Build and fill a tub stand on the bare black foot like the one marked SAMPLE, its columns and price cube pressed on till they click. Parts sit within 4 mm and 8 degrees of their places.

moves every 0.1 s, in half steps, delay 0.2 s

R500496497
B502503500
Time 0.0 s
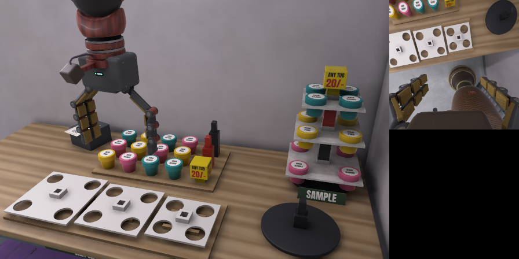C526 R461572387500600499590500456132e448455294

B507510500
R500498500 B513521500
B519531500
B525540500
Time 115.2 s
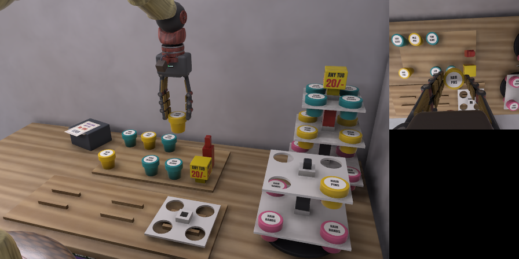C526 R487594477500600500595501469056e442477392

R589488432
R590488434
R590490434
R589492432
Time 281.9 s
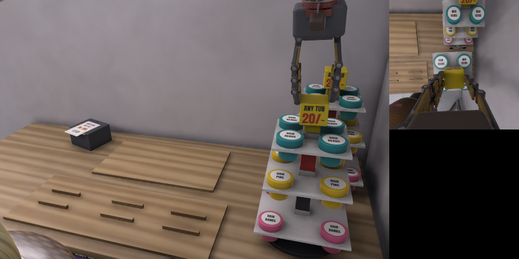C526 R561558413509599508595494470055e462468361

hold
R500494500501500496500
R501498501
R501500501
R503504500
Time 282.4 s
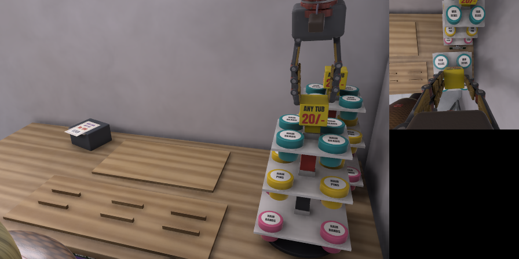C526 R561558413509599508595493470055e461468361

hold
R501504501503500494500
hold
R499502501501502496500
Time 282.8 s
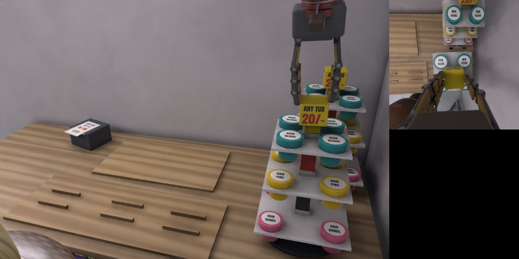C526 R561558413509599508595494470055e462468361

R499502501501502496500
hold
R500504500
hold
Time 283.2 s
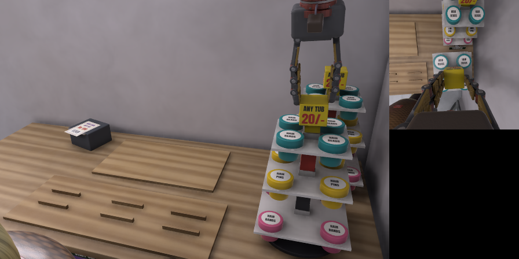C526 R561558413510599508595493469055e461468361

R500502500
R501502499
hold
R500502500
R499502501
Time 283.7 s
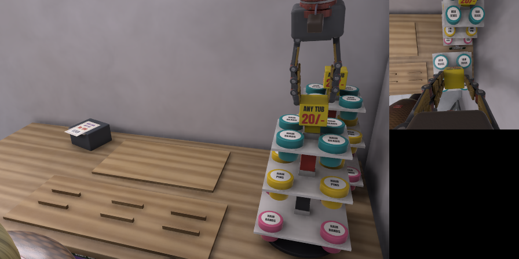C526 R561558413510599509595493469055e461468361

R500502503
hold
R503502503
R504502501
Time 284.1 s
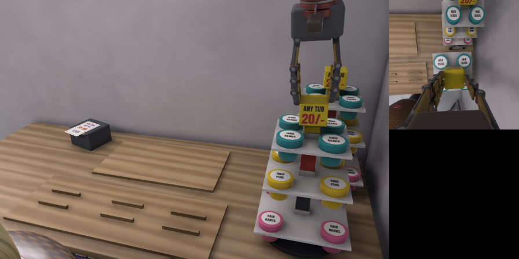C526 R561558413510599508595493469055e461468361

hold
R504502501
R506502500
R506502497
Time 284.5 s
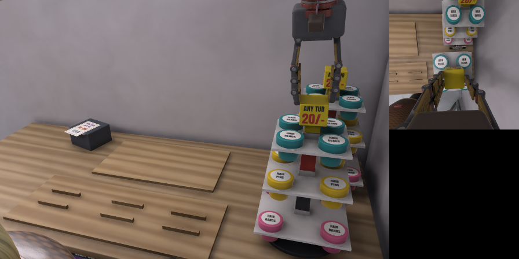C526 R561558413509599508595494469055e462468361

R503502497
R501502496
R501502496
R500502494
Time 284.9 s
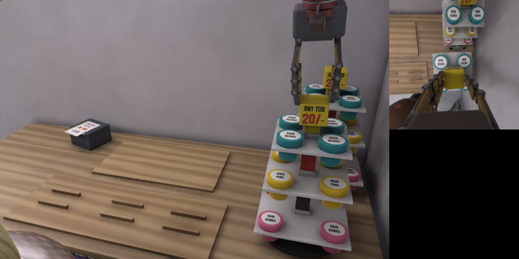C526 R561558413509599509595494469055e462468361

R498502496
hold
R497504497
R497504500
